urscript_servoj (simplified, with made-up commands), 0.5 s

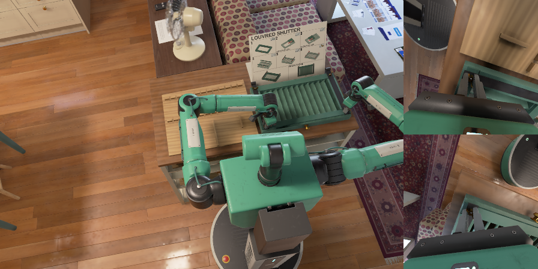R joints 29 89 -40 106 -92 79 166, 451 -557 65, 0 3 -100, -52 85 2, 13. L joints 88 1 -99 97 -93 80 -165, 454 -130 66, 0 -1 -100, 99 15 0, 13. Torso joints 609. Base. Camera -295 193 1504, 47 1 -88, -16 -98 -10
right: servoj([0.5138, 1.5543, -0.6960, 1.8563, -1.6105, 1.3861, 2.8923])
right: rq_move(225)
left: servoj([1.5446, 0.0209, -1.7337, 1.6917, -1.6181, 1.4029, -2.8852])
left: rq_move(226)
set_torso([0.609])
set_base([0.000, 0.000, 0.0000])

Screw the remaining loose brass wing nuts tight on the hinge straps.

right: servoj([0.5147, 1.5556, -0.6952, 1.8561, -1.6079, 1.3876, 2.8921])
right: rq_move(165)
left: servoj([1.5464, 0.0202, -1.7319, 1.6907, -1.6156, 1.4054, -2.8858])
left: rq_move(163)
set_base([0.000, 0.000, -0.0004])
